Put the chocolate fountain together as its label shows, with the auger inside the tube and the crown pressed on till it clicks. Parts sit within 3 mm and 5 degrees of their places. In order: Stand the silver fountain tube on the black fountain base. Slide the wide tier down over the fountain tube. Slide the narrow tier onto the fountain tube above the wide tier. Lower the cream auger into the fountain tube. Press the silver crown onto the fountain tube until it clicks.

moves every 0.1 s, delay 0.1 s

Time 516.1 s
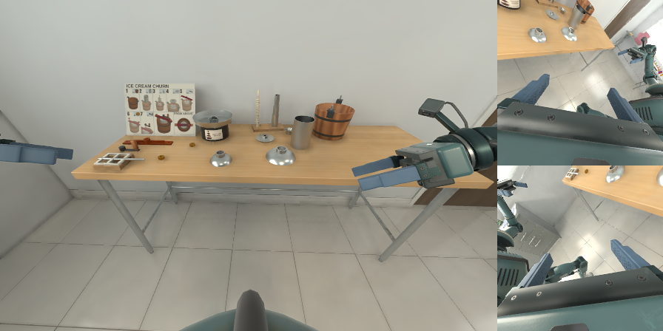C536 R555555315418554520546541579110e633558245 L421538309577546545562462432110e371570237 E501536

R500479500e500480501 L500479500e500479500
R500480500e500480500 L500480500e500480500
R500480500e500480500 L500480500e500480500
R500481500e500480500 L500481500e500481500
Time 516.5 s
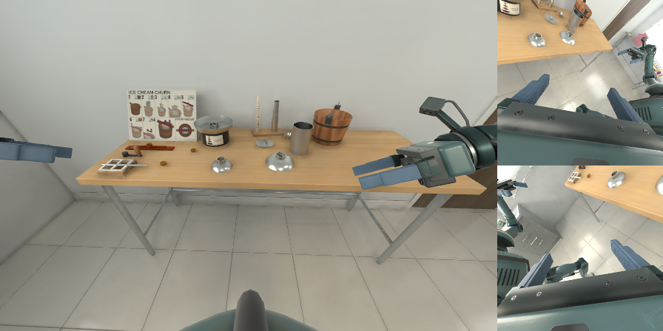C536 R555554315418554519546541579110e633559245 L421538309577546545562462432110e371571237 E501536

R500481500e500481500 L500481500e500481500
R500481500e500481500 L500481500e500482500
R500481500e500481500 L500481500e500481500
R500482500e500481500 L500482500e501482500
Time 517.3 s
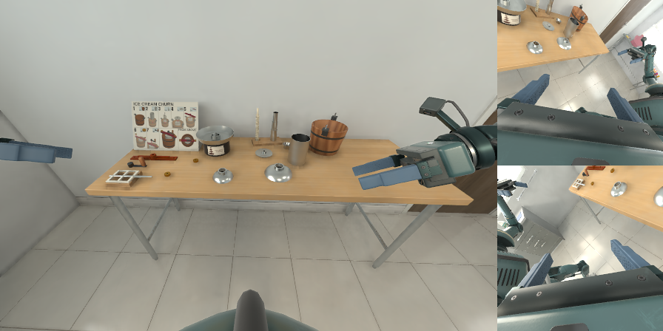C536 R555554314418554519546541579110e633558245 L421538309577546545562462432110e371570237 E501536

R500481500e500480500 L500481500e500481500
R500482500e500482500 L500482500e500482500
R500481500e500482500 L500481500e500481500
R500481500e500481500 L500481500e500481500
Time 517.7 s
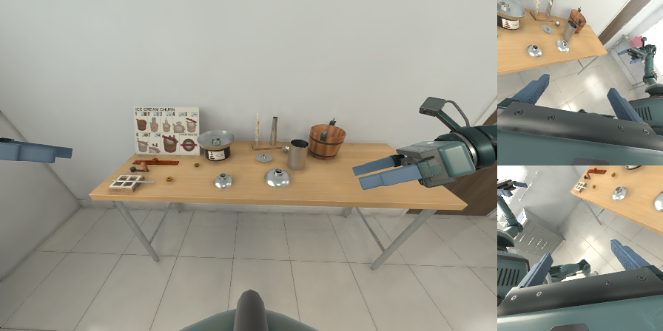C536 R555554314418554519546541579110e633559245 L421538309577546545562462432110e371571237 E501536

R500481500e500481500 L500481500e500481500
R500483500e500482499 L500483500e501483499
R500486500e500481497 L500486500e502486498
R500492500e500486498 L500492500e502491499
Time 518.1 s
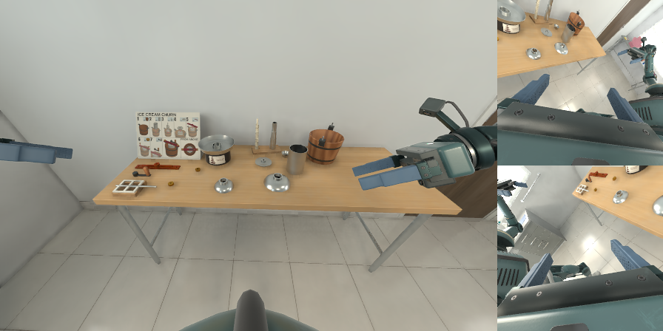C536 R555555314418554519546541579110e633559245 L421539309577546545562462432110e371572237 E501536

R500497500 L500497500
hold
hold
hold
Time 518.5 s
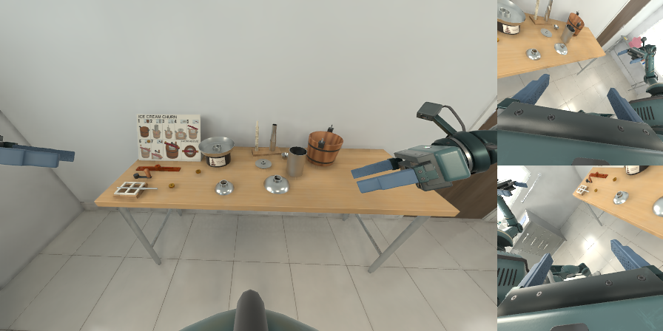C536 R555556314418554519546541579110e633558244 L421540309577546545562462432110e371572236 E501536

R500499500
hold
B504502500
B512504500
B520507499
B528510499
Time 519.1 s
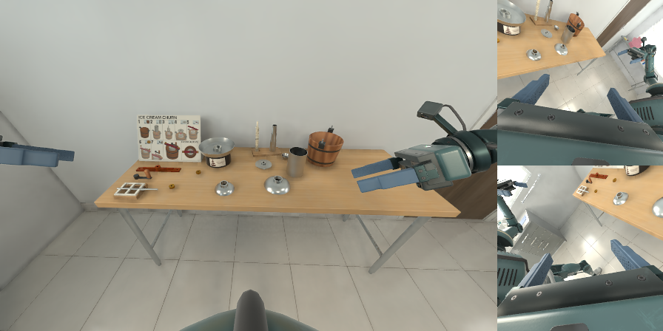C536 R555556315418554520546541579110e633558245 L421540310577546545562462432110e371572237 E501536

B535513499
B542516499
B548518498
B553520498
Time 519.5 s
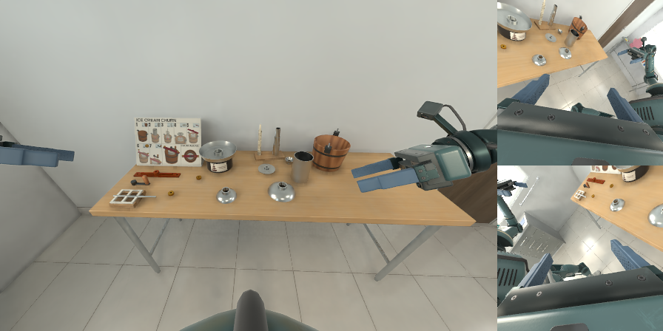C536 R555556315418554520546541579110e633558244 L421540309577546545562462432110e371572237 E501536

B558521498
B561522498
B564523498
B566525498
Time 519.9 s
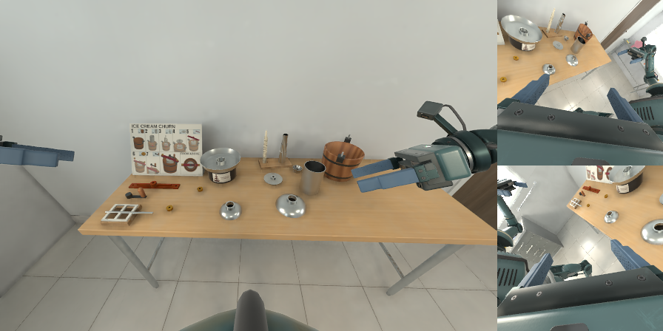C536 R555556315418554520546541579110e633558244 L421540309577546545562462432110e371572237 E501536

B567525497
B567525497
B566524498
B564524498
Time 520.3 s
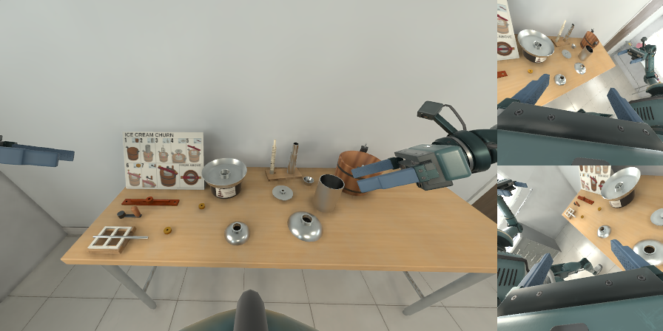C536 R555556315418554520546541579110e633558244 L421540309577546545562462432110e371572236 E501536

B561523498
B558521498
B553519498
B547517498
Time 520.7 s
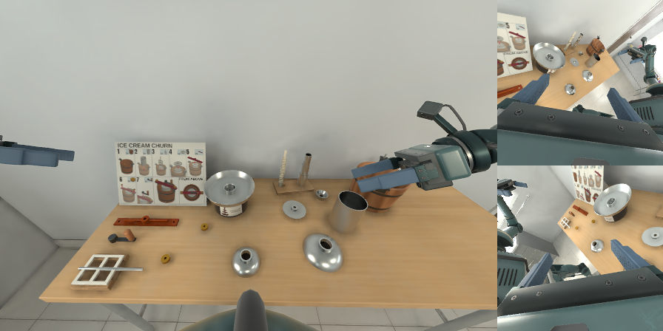C536 R555556314418554519546541579110e633558244 L421540309577546545562462432110e371572236 E501536

B541515499
B535513499
B528511499
B520508499
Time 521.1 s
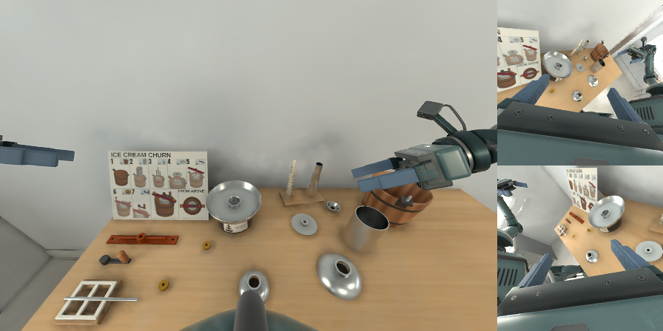C536 R555556314418554519546541579110e633558244 L421540309577546545562462432110e371572236 E501536

B512504500
hold
hold
hold
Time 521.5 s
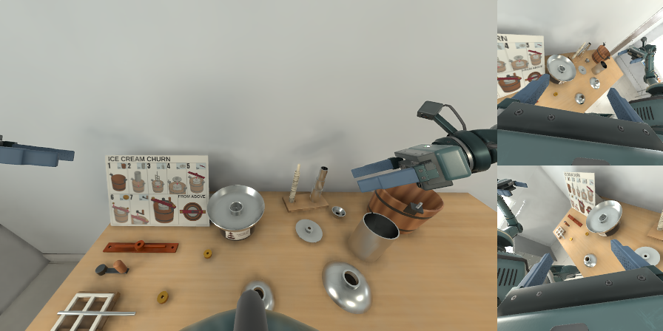C536 R555556314418554519546541579110e633558244 L421540309577546545562462432110e371572236 E501536

hold
hold
hold
hold
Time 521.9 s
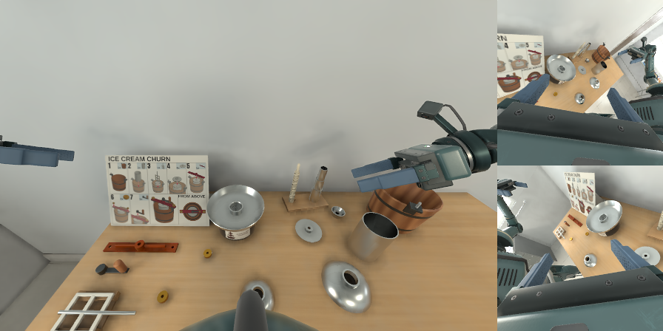C536 R555556315418554519546541579110e633558244 L421540309577546545562462432110e371572236 E501536

E498502
E486514
E470529
E464536
E472527
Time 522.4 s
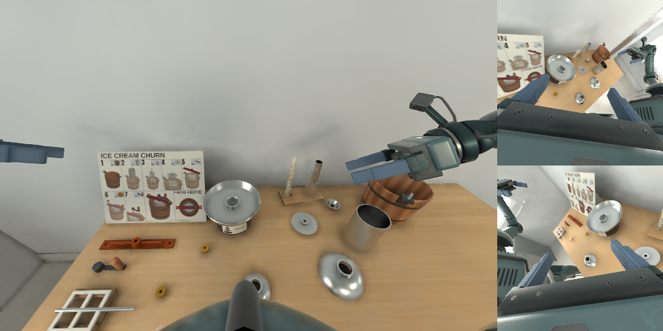C539 R551555317417554516542541581110e632557251 L417539306575546548566462435110e371571231 E498539

hold
hold
hold
hold
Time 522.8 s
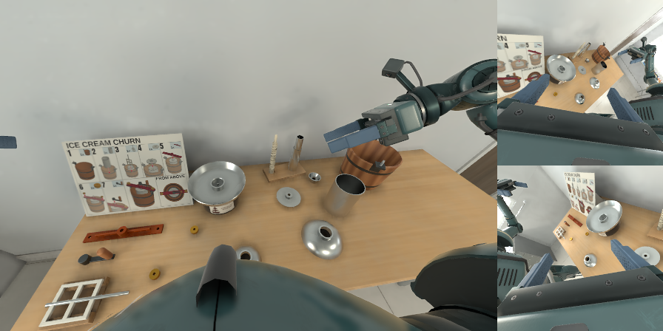C544 R542553323416554507534541585110e629555264 L410537298570546555572462441110e371569219 E492544

hold
hold
R502504509500502499460
R504509520501505497460
R506515533502510495460
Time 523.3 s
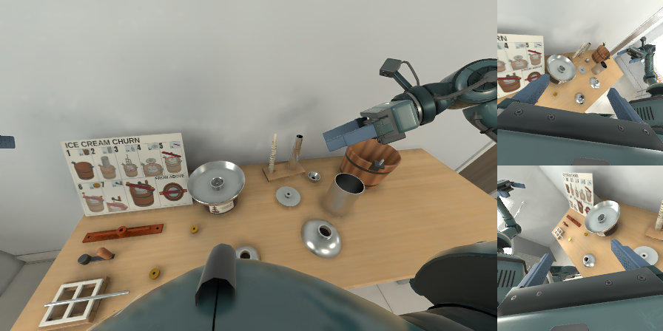C544 R543554325417555509536540584106e629555265 L410537298570546555572462441110e371569219 E492544

R507519541502514493460
R509519542503516492466
R509518540503516492500
R509517538503517492500
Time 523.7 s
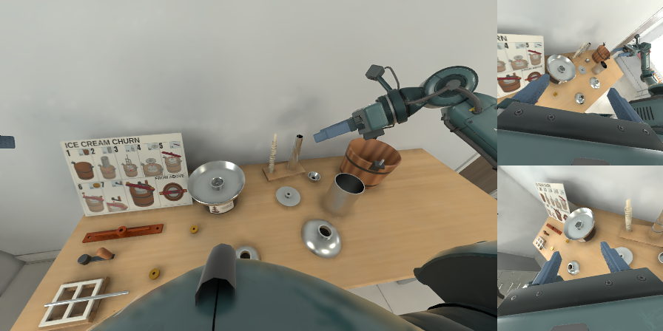C544 R546562342427563527556533576070e626558271 L410537298570546555572462442110e371569219 E492544

R509516537503518492500
R509515535503517491500
R509515534503517491500
R509516535503517491500
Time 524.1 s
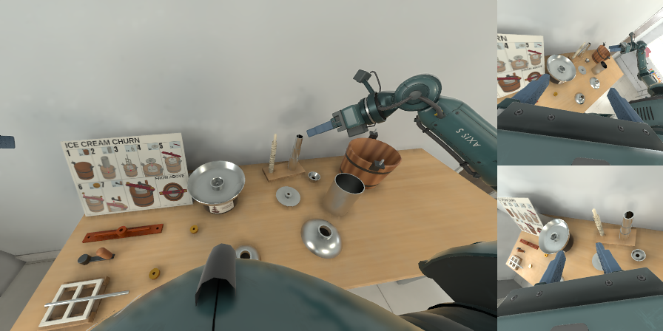C544 R550570359447570548579520558058e621562279 L410537298570546555572462442110e371569219 E492544

R509516535503517492500
R510517537503517492500
R510520539503517491500
R510523543503516492500
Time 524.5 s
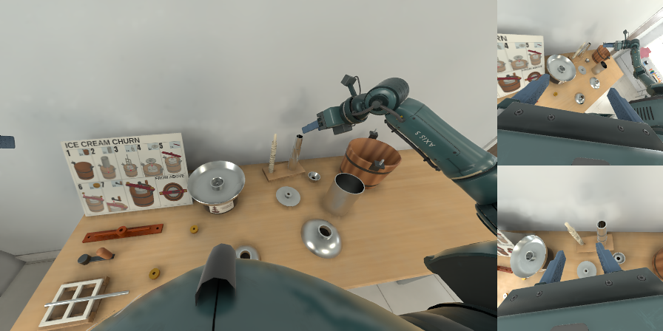C544 R554576373467573560591509540058e616564285 L410537298570546555572462442110e371569219 E492544

R509527545502514493500
R507532544501509496500
R504534540
R502531528
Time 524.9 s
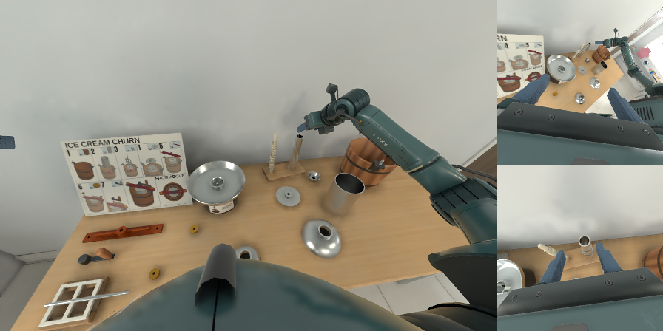C544 R557589392483574566597501524058e606569294 L410537298569546555572462442110e371569219 E492544

R500523517501500499500
R499513508
hold
hold
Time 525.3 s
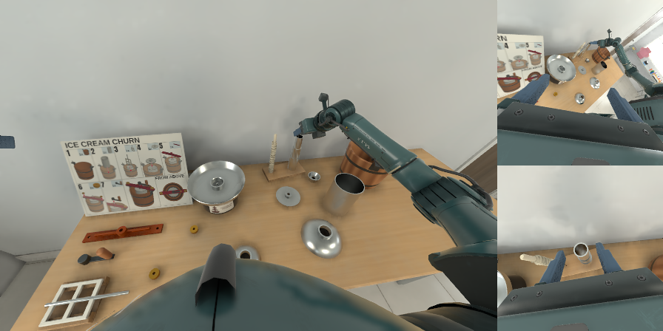C544 R557597398484573566597500524058e600572297 L410537298570546555572462442110e371569219 E492544

hold
hold
R499509504
R498519508
R496525510
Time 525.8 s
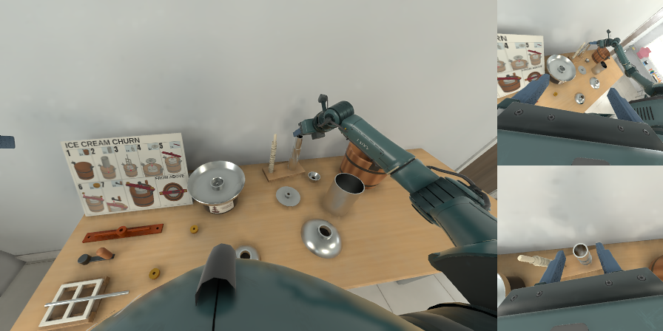C544 R557600400484573566597500524058e599574298 L410537298570546555572462441110e371569219 E492544

R496525511
R497523511
R498520510
R498517509
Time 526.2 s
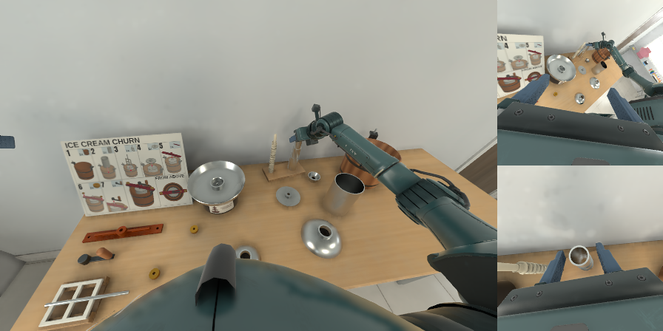C544 R555609404484573566597500524058e595576299 L410537298570546555572462442110e371569219 E492544

R498514507
R498508504
hold
hold
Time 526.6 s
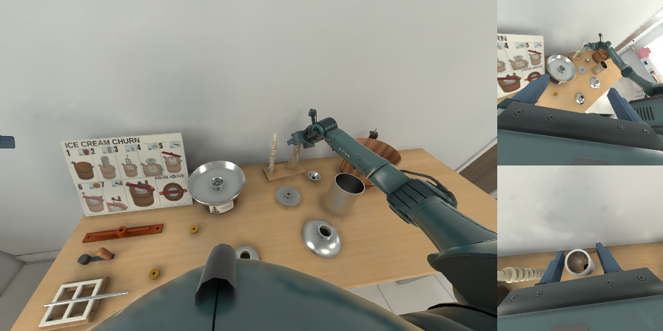C544 R555614406484573566597500524058e591577300 L410537298570546555572462442110e371569219 E492544

R500500500500500501460
R500500500500500500460
R501500500500500500460
R500500500500500500460
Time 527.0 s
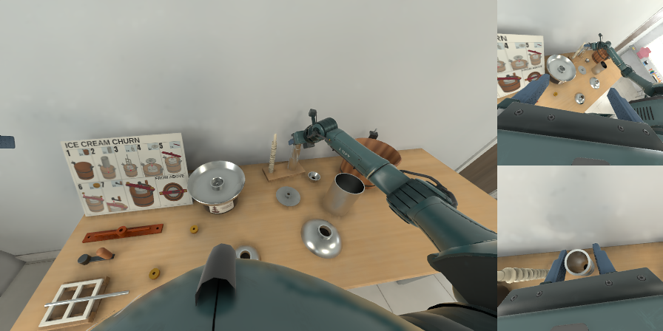C544 R555614406483573566597500524038e591577300 L410537298570546555572462442110e371569219 E492544

R500500500500500500462
hold
hold
hold
R500489500
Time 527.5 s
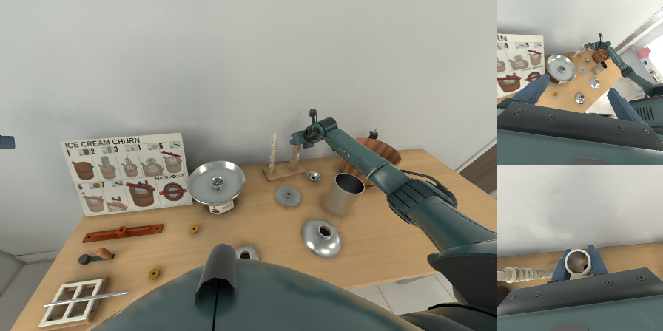C544 R555614406483573566597500524031e591577300 L410537298570546555572462441110e371569219 E492544

R500476499
R497460496
R492455489
R484457478500499500500
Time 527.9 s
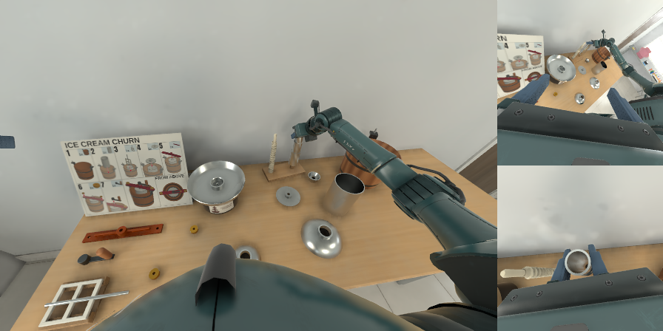C544 R554603405484573566597500524031e593574301 L410537298570546555572462442110e371569219 E492544

R476465468500498500500
R471472462500496500500
R469476459500495500500
R468478459500493501500
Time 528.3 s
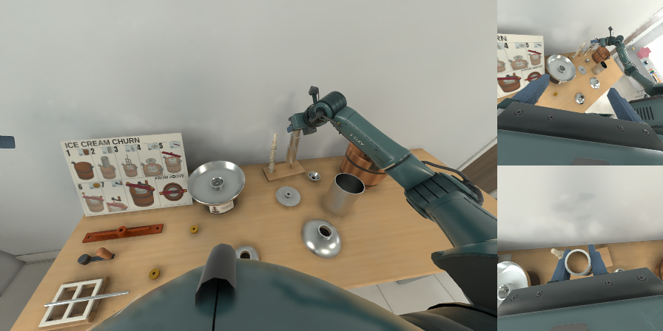C544 R543588391481573565596500528031e598572300 L410537298570546555572462441110e371569219 E492544

R466480459500493501500
R463482461500492500500
R459485464500491500500
R454488468500491500500
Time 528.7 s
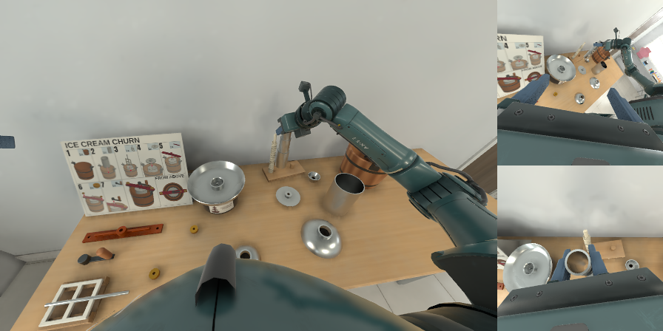C544 R526579373473573563592500540031e597571300 L410537298570546555572462441110e371569219 E492544

R450490472500492500500
R447494478500492500500
R445498484500491501500
R445502491500492501500
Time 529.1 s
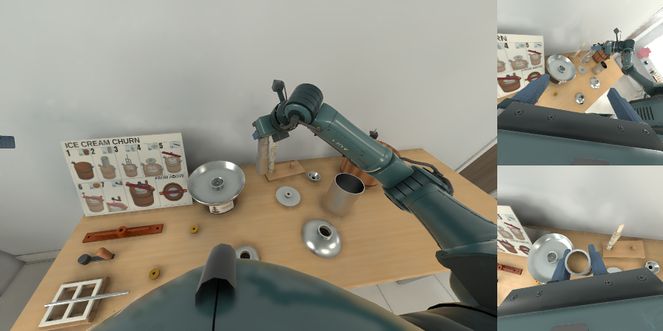C544 R507577364467573560587499549031e589572305 L410537298570546555572462442110e371569219 E492544

R444504495500493500500
R444507498500493500500
R445509499500494500500
R448512500500496500500
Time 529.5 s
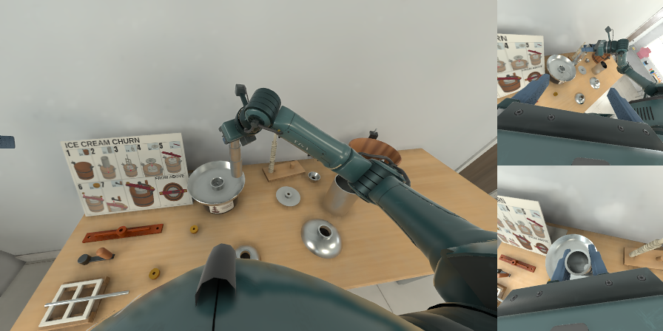C544 R483579362460573556581500558031e571572311 L410537298569546555572462442110e371569219 E492544

R453513500
R468516500500499501500
R484516500
R496511500
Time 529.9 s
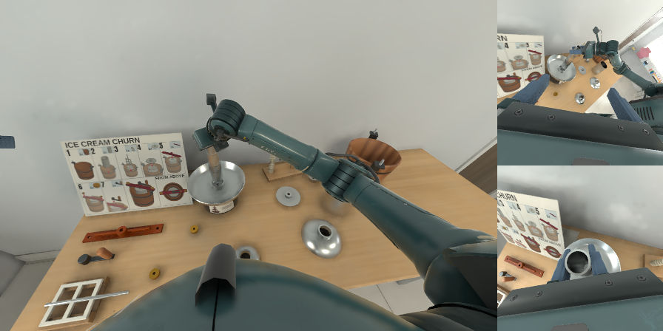C544 R466586362459573555580500560031e556573312 L410537298570546555572462442110e372569219 E492544

hold
hold
hold
R502503501
R502506502
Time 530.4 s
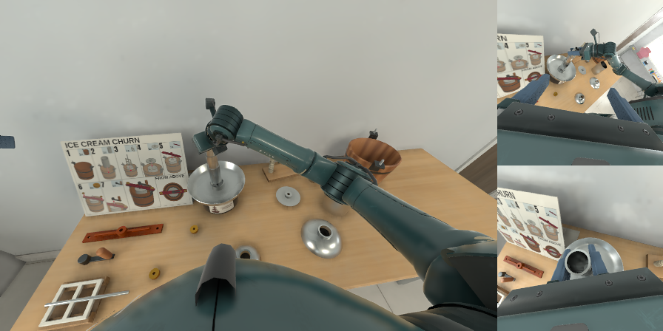C544 R465588362459573555580500560031e555574312 L410537298570546555572462442110e371569219 E492544

R502509502
R501509501
R501510500
R500510500
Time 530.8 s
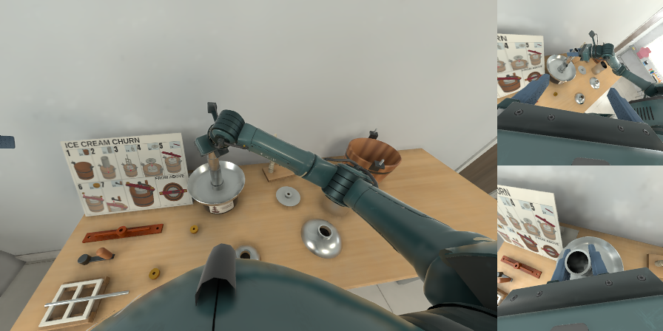C544 R466591362459573554580500560031e556576311 L410537298570546555572462442110e371569219 E492544

R500511499
R500511499
R500509500
R500507500
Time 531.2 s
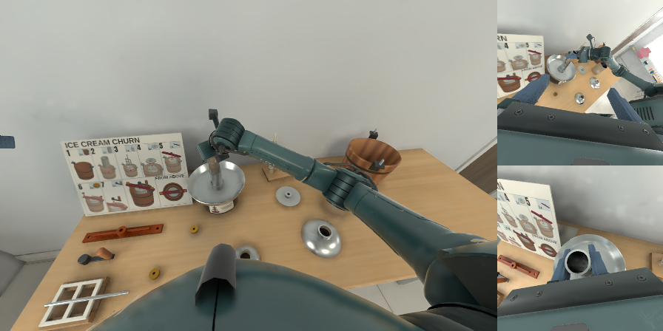C544 R466596362459573555580500560031e557578310 L410537298570546555572462442110e371569219 E492544

R500504500
hold
hold
R500500500
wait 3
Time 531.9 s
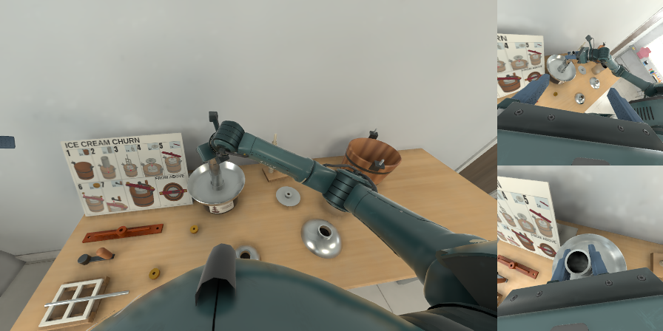C544 R466597362459573555580500560031e557578309 L410537298570546555572462442110e371569219 E492544

R500500500500500500510
hold
hold
hold
R500500500500500500534
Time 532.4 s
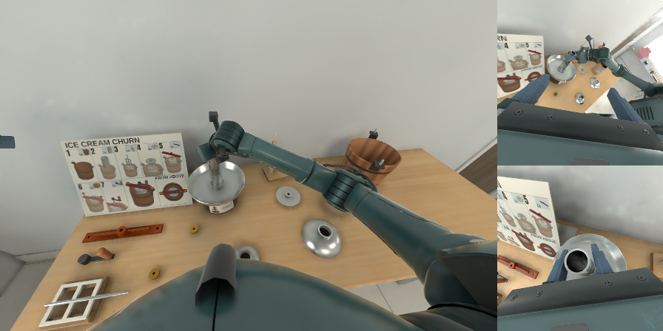C544 R466597362459573555580500560041e557578309 L410537298570546555572462442110e371569219 E492544

R504495495
R509489489
R518482481
R527480475
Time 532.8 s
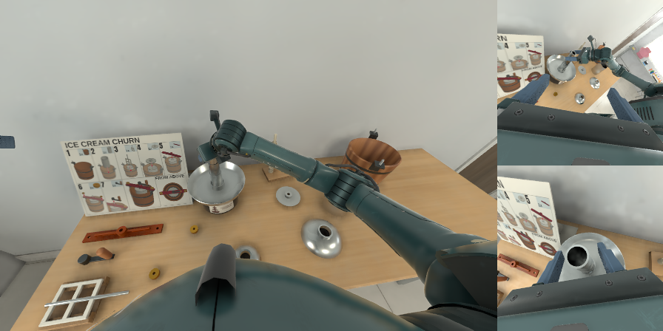C544 R468595360458573555580500560068e559578309 L410537298570546555572462441110e371569219 E492544

R536487473
R543499474
R547509475499499499500
R548514476498498499500
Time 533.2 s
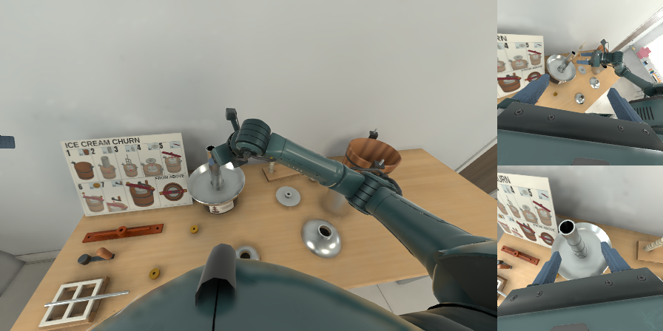C544 R482589349458572555580500560075e573579307 L410537298570546555572462441110e371569219 E492544

R547516478498497499500
R546518479498497499500
R546519479499497498500
R545520479499497498500
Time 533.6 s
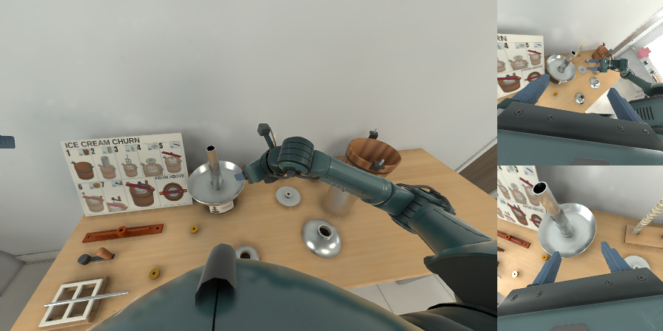C544 R502596340457574552577500563075e595581296 L410537298570546555572462441110e371569219 E492544

R546520479498497498500
R546520479498497499500
R545519480498497499500
R545519480498497498500
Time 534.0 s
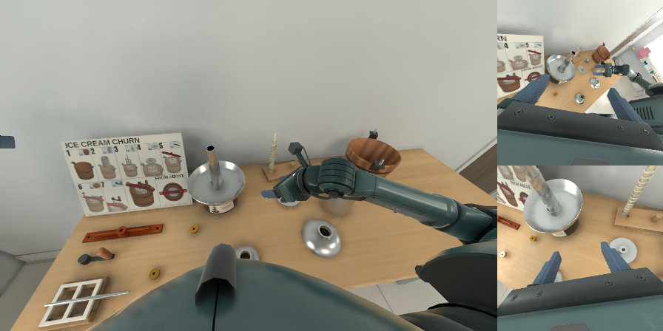C544 R522604331457576549575500567075e616574279 L410537298570546555572462441110e371569219 E492544

R545519479498497498500
R546520479498497499500
R546519480499497499500
R546520480499498499500
